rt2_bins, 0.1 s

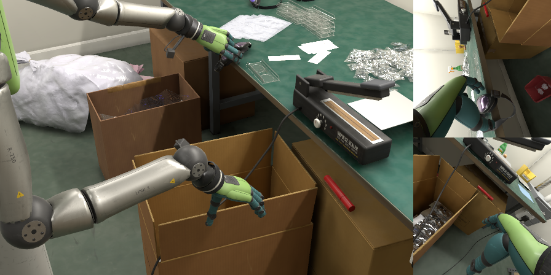R 498 -250 698, 0 0 -100, 100 0 0, 96, tips 15 -12 123, 21 106 124, 4 106 125, -13 107 122, -28 104 102. L 777 376 769, 65 31 -69, -45 89 -3, 72, tips 15 -2 125, 24 -89 126, 6 -88 126, -10 -40 66, -22 -39 60. Camera 105 -1073 1555, 31 76 -57, 92 -39 -2

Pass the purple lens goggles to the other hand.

0 128 128 128 128 128 128 0 128 128 128 128 128 128 128 128 128 128 128 128 128 128 128 128 128 128 128 128 128 73 128 127 128 128 128 128 128 128 128 128 128 128 128 128 128
